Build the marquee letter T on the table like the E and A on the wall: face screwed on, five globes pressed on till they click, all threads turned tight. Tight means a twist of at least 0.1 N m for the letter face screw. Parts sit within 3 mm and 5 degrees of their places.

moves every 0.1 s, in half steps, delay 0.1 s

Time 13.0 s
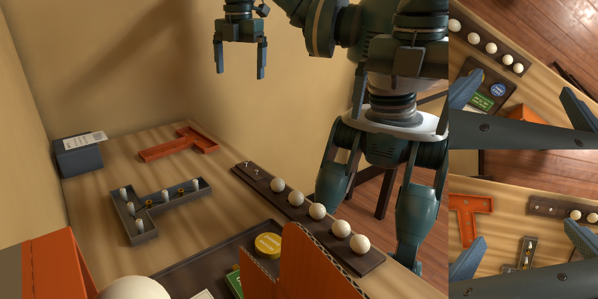C528 R506554441501600500581499441110e512486516 L564556363500600500580500440110e639506354

hold
B500503500
B500510500
B500517500
B500521500
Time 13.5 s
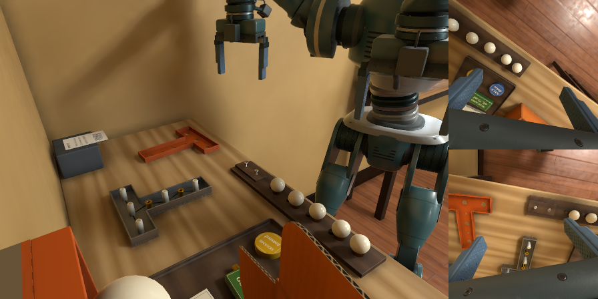C528 R508554440501600500581499441110e513486515 L566556362500600500580500440110e640506353

B500517500
B500509500
hold
hold
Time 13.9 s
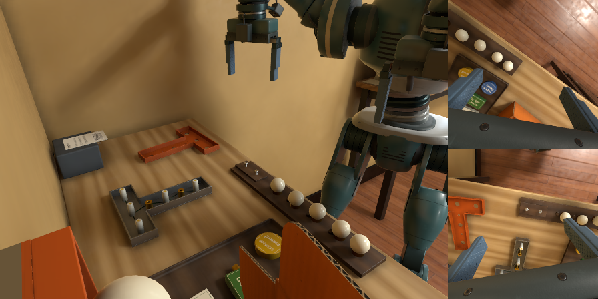C528 R513554436500600500581500441110e519486511 L571556358500600500580500440110e645506349

hold
hold
hold
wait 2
R498500501
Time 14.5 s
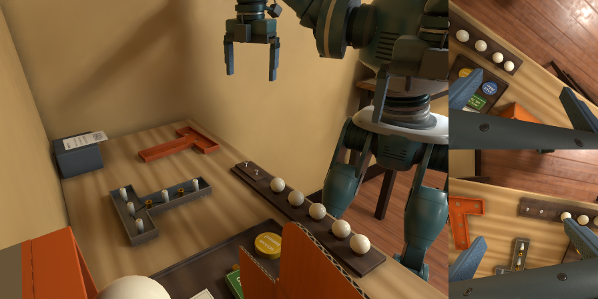C528 R513554437501600500581499441110e519486511 L571556359500600500580500440110e645506349

R493500504500502500500
R486498511498504501500
R478498517497508502500e504506521
R472498523497510502500e507506526
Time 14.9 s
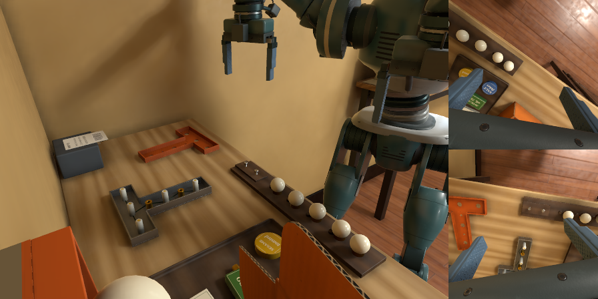C528 R511554438500600499580499440110e519487512 L571556358500600500580500440110e645506349

R466500529497510502500e508512531
R462502534497512502500e507520536
R460506538495514503500e507524541
R459510543494516502500e507530543
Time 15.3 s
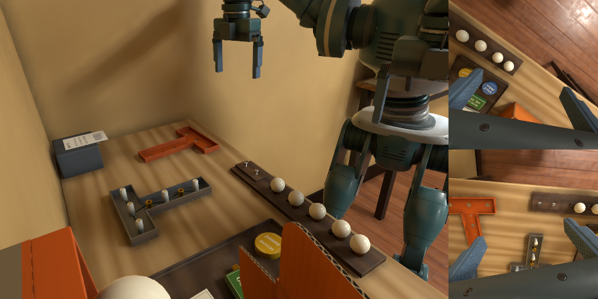C528 R503554444498600496574499433110e520490519 L571556358500600500580500440110e645506349

R460514545494514499500e505534544
R462520544494514499500e504540543
R463528543496514498500e502544537
R469534541495512496500e501552535
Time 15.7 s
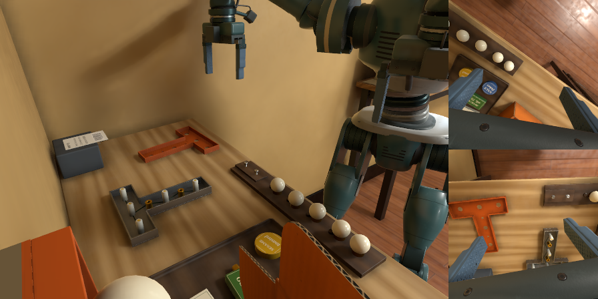C528 R495558454498600492567495426110e521497528 L571556358500600500580500440110e645505349

R474538533495508496500e498556530
R479544526497506495500e494558523
R483550518498504494500e489562516
R489552509498500494500e487562509
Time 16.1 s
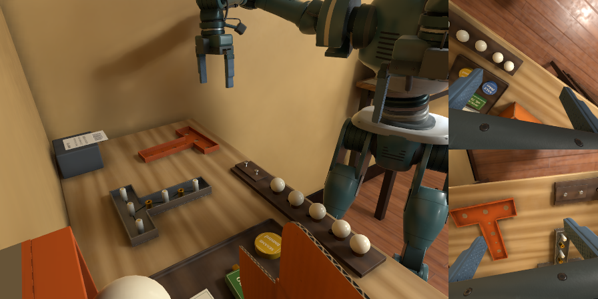C528 R490566460502599489562490422110e521509535 L571556359500600500580500440110e645506349

R493552500498496494500e485562503
R495552492500494496500e482554490
R496548483502492496500e480550487
R500546478503490498500e477544479
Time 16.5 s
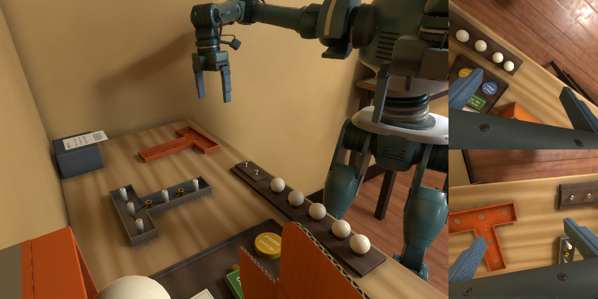C528 R489577460506599488564487424110e518521535 L571556359500600500580500440110e645506349

R502538473503488501500e475536476
R502534473506488501500e479532471
R500528471506486501500e478526469
R500524471505486504500e480522470
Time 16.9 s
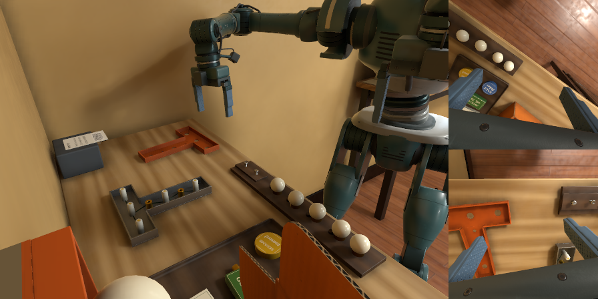C528 R489585454507599492570489430110e513530530 L571556359500600500580500440110e645506349

R500518474506488506500e482512471 Le501498502
R499514477506488506500e483508473
R496508476506488506500e483504473
R495508482506490506500e486498475 Le498498501
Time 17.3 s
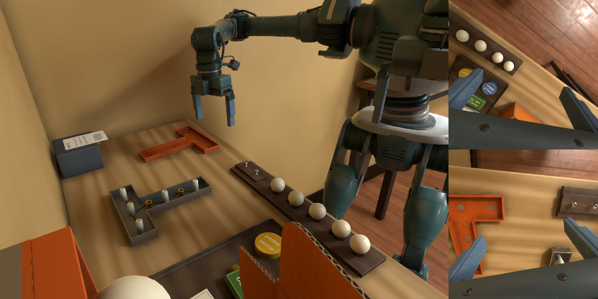C528 R489589449504600496577494437110e509533524 L571556359500600500580500440110e645505349

R497506488504492507500
R498502489503494505500
R500502493504496502500
hold
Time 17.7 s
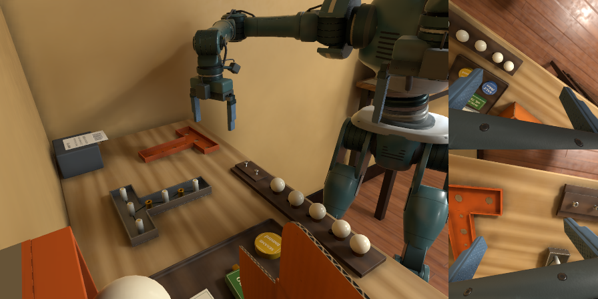C528 R488590446501600500581499441110e507533520 L571556359500600500580500440110e645505349

R499500498
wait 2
B501500499
B508501492
B522504480
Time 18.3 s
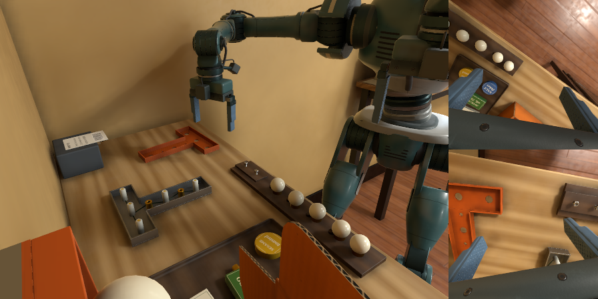C528 R488590446500600500581500441110e506533519 L570556358500600500580500440110e645505349

B537507465
B550508453
B557508447
B559509445
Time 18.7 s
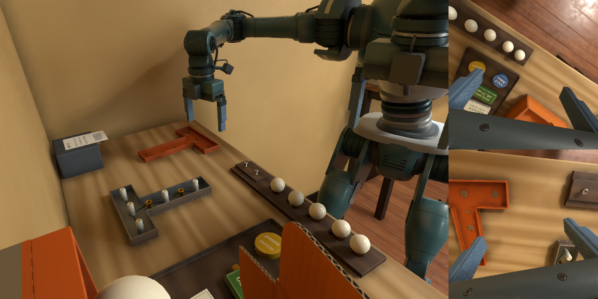C528 R481590446500600500575500434110e506533518 L555556352500600500575500433110e629505336

B555508448
B546507456
B533505469
B517503484
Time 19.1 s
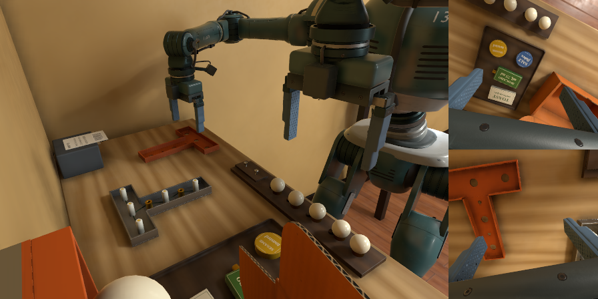C528 R468590448501600500565500424110e504533515 L528556344500600500564500423110e598505317

hold
hold
hold
hold
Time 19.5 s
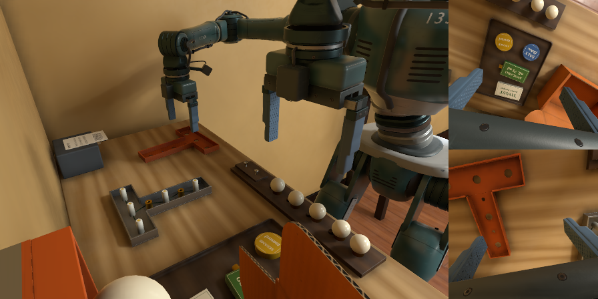C528 R467590449500600500562500422110e503533515 L523556343500600500562500421110e592505314

hold
hold
R501500502500506500460 L500498500
R497504509500532500500 L496488493
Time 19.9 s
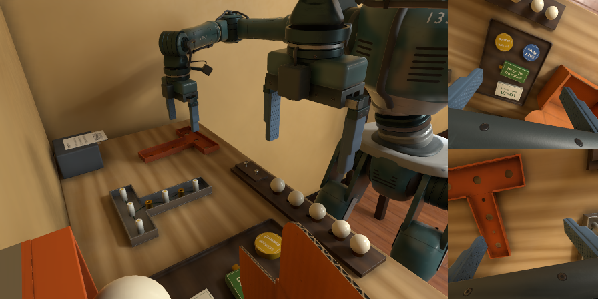C528 R467590449500600500562500422110e504533515 L523556343500600500562500421110e593505315

R494506516500560500500 L489474486
R492506522500576500500 L480456477
R494508523500580500500 L478448474
R494508523500580500500 L482454476
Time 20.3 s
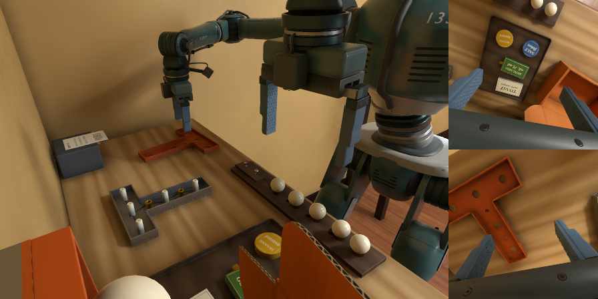C528 R466591452500600500531500405081e505533516 L521551341500600500562500421110e591504316

R492508522500582500500 L486468483
R492506522500582500500 L491482489
R494508523500582500500
R495508522500582500500 L500500500
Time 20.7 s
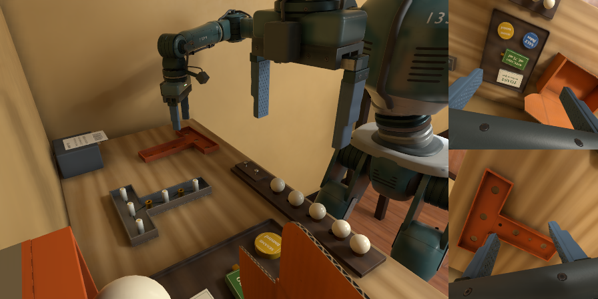C528 R464592457500600500472500404070e507533519 L517543337500600500562500421110e589501318

R494508520500580500500
R492508522500580500500
R494510523500582500500
R494510523500582500500
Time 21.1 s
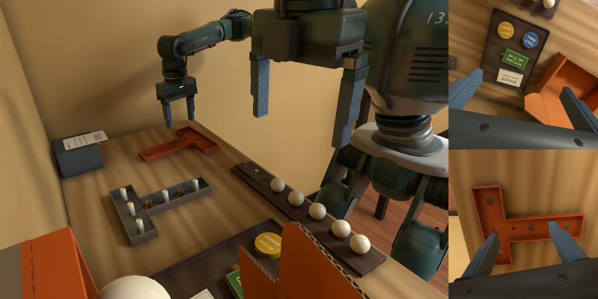C528 R463594462500600500424500435070e509532521 L517543337500600500562500421110e589501318

R494510520500580500500
R493512519500580500500
R493514519500580500500
R495516518500582500500
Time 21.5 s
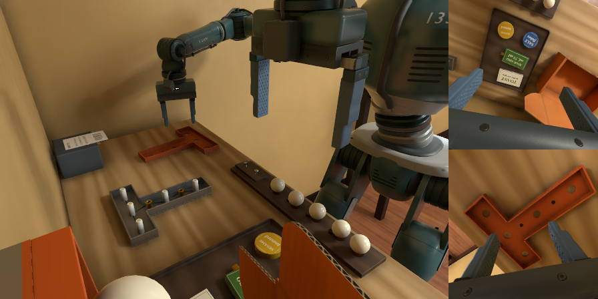C528 R461596466500600500401500489070e511532522 L517543337500600500562500421110e589501318

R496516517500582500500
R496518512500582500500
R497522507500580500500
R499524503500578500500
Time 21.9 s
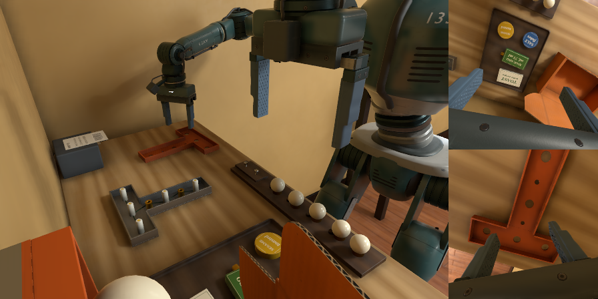C528 R461600470500600500411500546070e512532523 L517543337500600500562500421110e589501318

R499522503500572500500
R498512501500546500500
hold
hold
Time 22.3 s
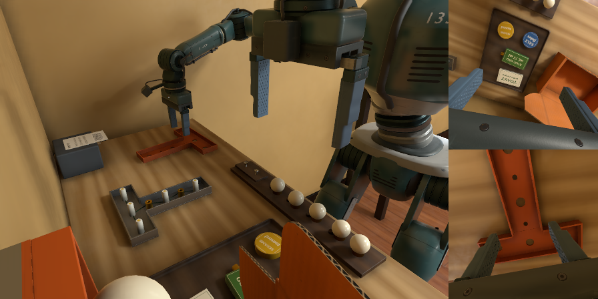C528 R460604470500600500441500581070e511532523 L517543337500600500562500421110e589501318

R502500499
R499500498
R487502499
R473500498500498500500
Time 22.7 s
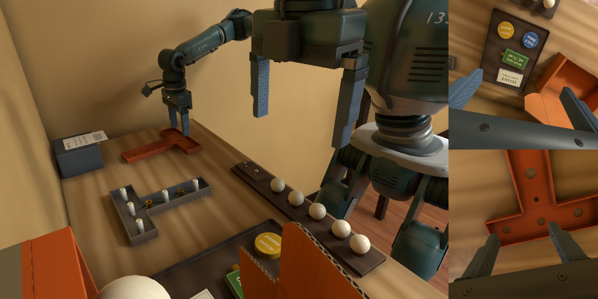C528 R460604470500600500443500582070e511532523 L517543337500600500562500421110e589501318

R456500498500496500500
R447500499500496500500
R454502499500496500500
R466502498
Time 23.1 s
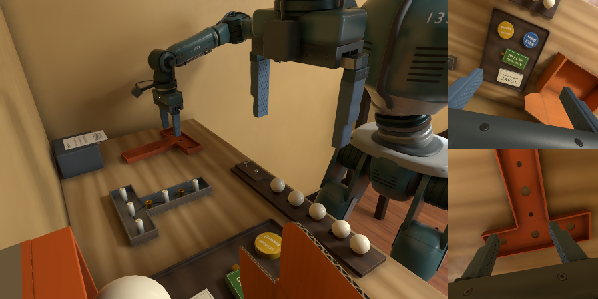C528 R452604470500600500442500581070e507534519 L517543337500600500562500421110e589501318

R481500500
hold
hold
hold
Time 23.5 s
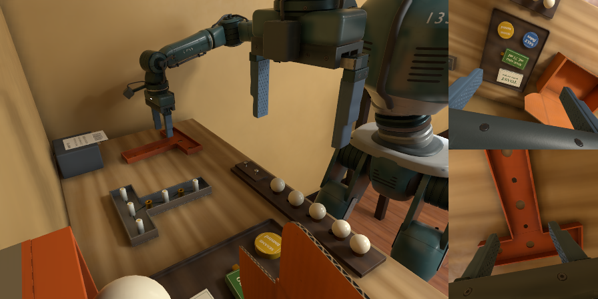C528 R447604470500600500441500581070e505536516 L517543337500600500562500421110e589501318

R500514500
R498530501
R498544501
R498548501
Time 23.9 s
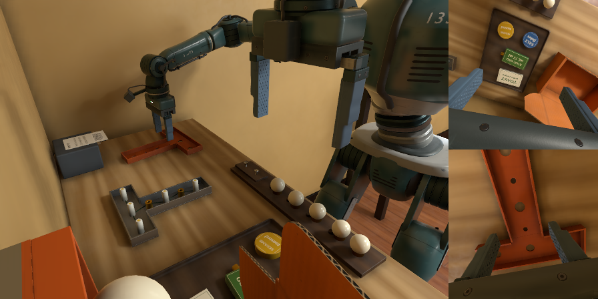C528 R447608470500600500441500581070e505536516 L517543337500600500562500421110e589501318

R497544499
R498532501
R500518500
hold
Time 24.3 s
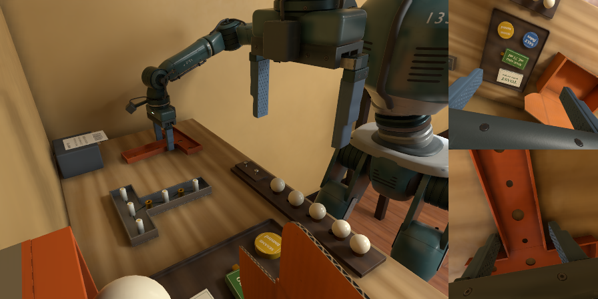C528 R447616470500600500441500581070e504538514 L517543337500600500562500421110e589501318

hold
hold
R500500500500500500480
hold
hold
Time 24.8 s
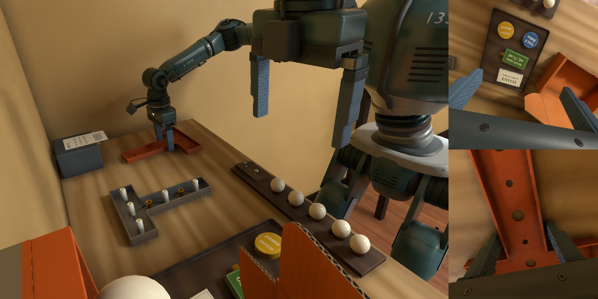C528 R447617470500600500441500581061e503538514 L517543337500600500562500421110e589501318

hold
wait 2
R500490500500498500490
R500474500
R501460494500494500500
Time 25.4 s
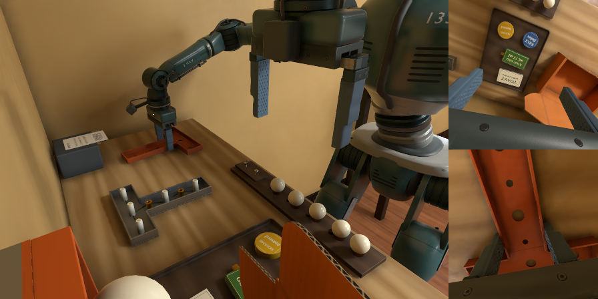C528 R447616470500600500440500580056e504538514 L517543337500600500562500421110e589501318

R506456487500484500500
R510460479500470500500
R510470475500456500500
R510476472500448500500
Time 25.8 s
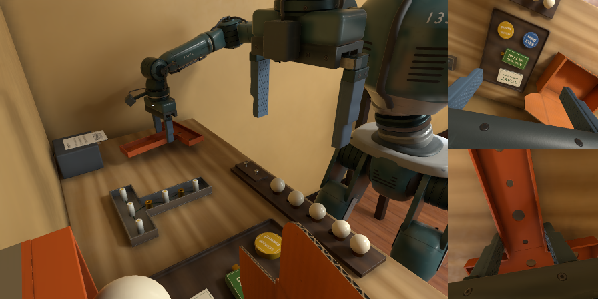C528 R448608467500600500431500573056e504537515 L517543337500600500562500421110e589501318

R513480468500446500500
R513482468500446500500
R512486466500446500500
R512486466500448500500
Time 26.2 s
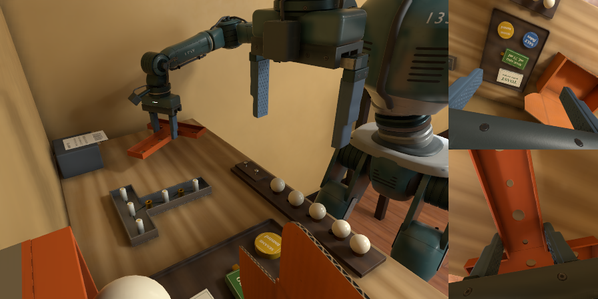C528 R451604461500600500409500541056e503537514 L517543337500600500562500421110e589501318

R513488465500448500500
R512486466500446500500
R512486466500446500500
R509486466500446500500e486496483
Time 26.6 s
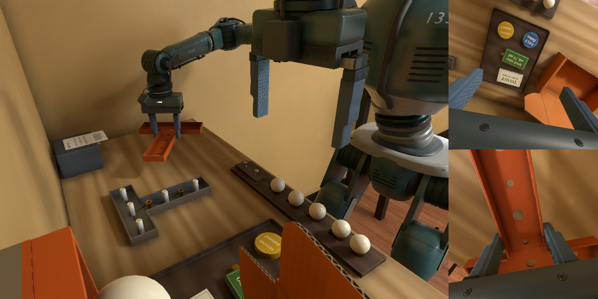C528 R453601454500600500400500503056e501538511 L517543337500600500562500421110e589501318

R506488465500446500500
R503486465500448500500
R503486465500448500500
R501486464500446500500
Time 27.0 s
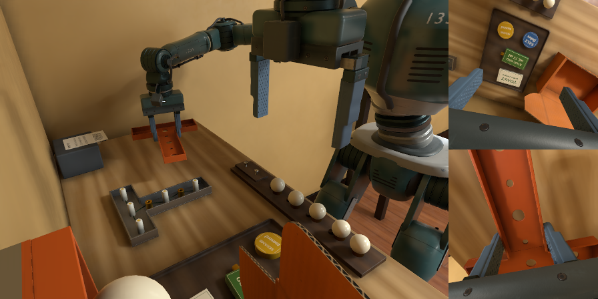C528 R454599447500600500406500465056e498538507 L517543337500600500562500421110e589501318

R496486464500446500500
R494486466500446500500
R493486464500446500500
R490488466500448500500
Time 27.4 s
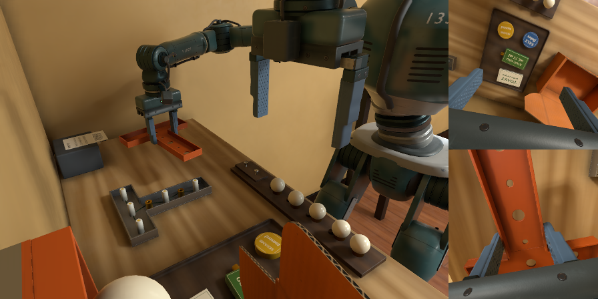C528 R454596439500600500427500431056e495538502 L517543337500600500562500421110e589501318

R488486467500446500500
R488486467500446500500
R486486467500446500500
R484488468500446500500
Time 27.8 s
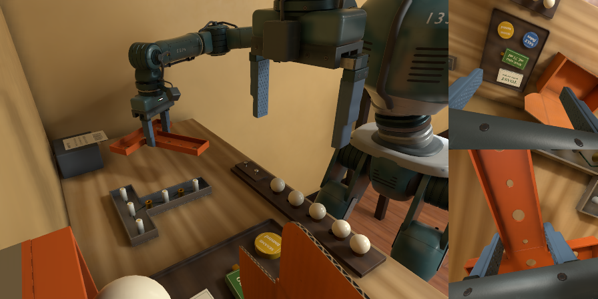C528 R452593432500600500459501409056e492539495 L517543337500600500562500421110e589501318

R482488469501446502500
R482486469501446502500
R482486469500446500500
R484488468500446500500
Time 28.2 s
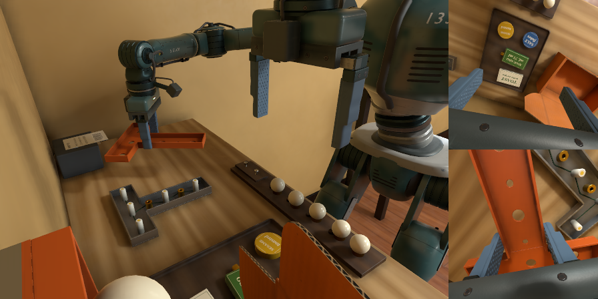C528 R448591425500600501497501400056e489539488 L517543337500600500562500421110e589501318

R484490468500446500500
R483492470500448500500
R486496475500452500500
R491500482500466500500
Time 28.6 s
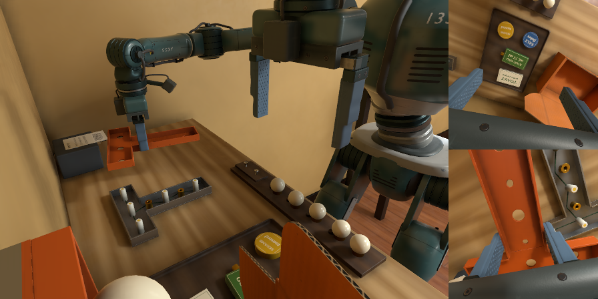C528 R445589419500600501531501405056e487538480 L517543337500600500562500421110e589501318

R495502492500484500500
hold
hold
R501498502500500500500
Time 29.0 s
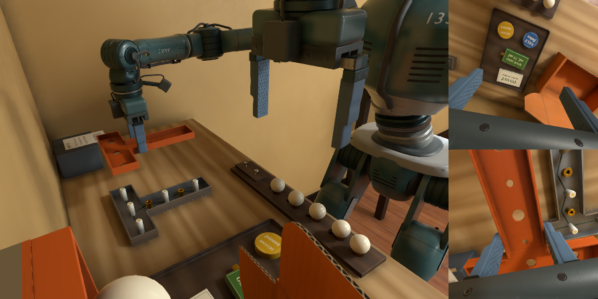C528 R443589416500600501550501413056e486538477 L517543337500600500562500421110e589501318

R505504492
R510514479500498500500
R518528462
R525538446500498500500
R530542436499498498500
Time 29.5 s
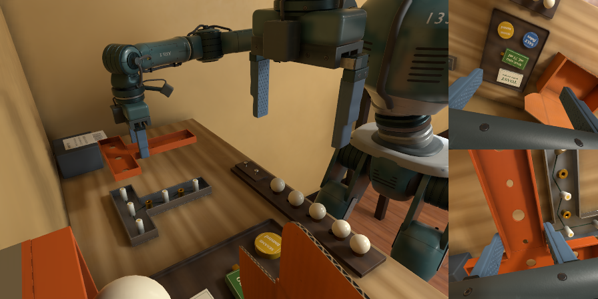C528 R445592412500600501551501414056e486540475 L517543337500600500562500421110e589501318

R530546433499498498500
R528546437
R525544443
R519538459
